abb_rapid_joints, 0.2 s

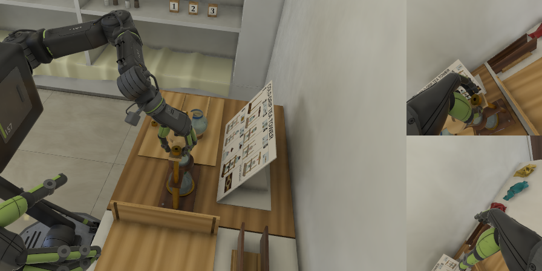R joints 62 102 -26 113 -86 58 -68, 442 -417 1306, 70 65 -29, 57 -75 -33, 96, tips 15 -12 123, 21 106 124, 4 106 125, -13 107 122, -28 104 102. L joints 106 10 -96 85 70 -77 76, 549 -44 1074, 0 0 -100, -100 5 0, 30, tips 15 -24 124, 24 -70 125, 6 -70 125, -10 -41 64, -22 -40 58. Torso joints 429. Base. Camera 607 -656 1699, 2 73 -68, 100 4 7
T_ROB_R: MoveAbsJ [62.2,101.7,-26.1,113.1,-85.5,58.0,-67.7], vmax, fine, tool0;
T_ROB_R: g_MoveTo 96.0;
T_ROB_R: Set_thumb [14.9,-12.0,123.1];
T_ROB_R: Set_index [21.1,105.7,124.2];
T_ROB_R: Set_middle [3.9,106.3,125.3];
T_ROB_R: Set_ring [-12.5,106.7,121.6];
T_ROB_R: Set_little [-28.2,104.4,102.2];
T_ROB_L: MoveAbsJ [106.3,10.0,-96.2,85.2,70.3,-77.2,76.1], vmax, fine, tool0;
T_ROB_L: g_MoveTo 30.3;
T_ROB_L: Set_thumb [15.4,-24.4,124.1];
T_ROB_L: Set_index [23.8,-69.7,125.3];
T_ROB_L: Set_middle [6.4,-69.7,124.7];
T_ROB_L: Set_ring [-10.0,-41.0,64.2];
T_ROB_L: Set_little [-21.9,-40.2,57.8];
Set_torso [429.3];
Set_base [0.0,0.0,0.0];

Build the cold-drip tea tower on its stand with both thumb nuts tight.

T_ROB_R: MoveAbsJ [62.2,101.8,-26.3,113.2,-85.6,57.7,-67.7], vmax, fine, tool0;
T_ROB_R: Set_index [21.1,105.6,124.2];
T_ROB_R: Set_ring [-12.6,106.7,121.6];
T_ROB_L: MoveAbsJ [107.5,1.6,-98.2,77.0,72.2,-90.6,96.7], vmax, fine, tool0;
T_ROB_L: g_MoveTo 30.1;
T_ROB_L: Set_thumb [15.2,-24.2,124.1];
T_ROB_L: Set_index [23.8,-69.8,125.3];
T_ROB_L: Set_middle [6.4,-69.1,124.7];
T_ROB_L: Set_ring [-10.0,-41.1,65.7];
Set_base [0.1,-0.1,0.0];
